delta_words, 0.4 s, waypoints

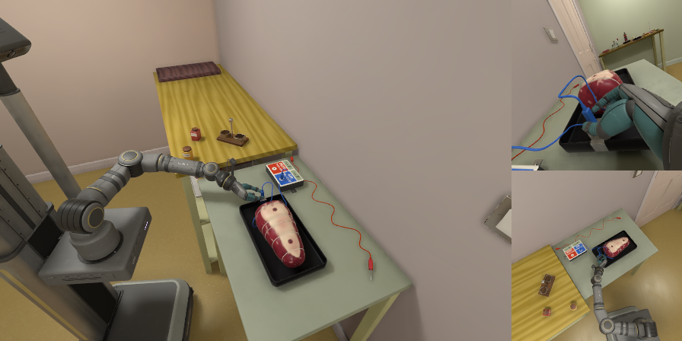R 6 695 716, 92 36 15, 16 1 -99, 13, tips 14 22 104, 14 57 105, 5 37 57. Base. Camera 772, -1 63 78, 100 2 0

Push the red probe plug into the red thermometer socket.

R left 50 up 33 away 13 ccw 2 tipleft 1 open 5t499496500i499504500m500500504
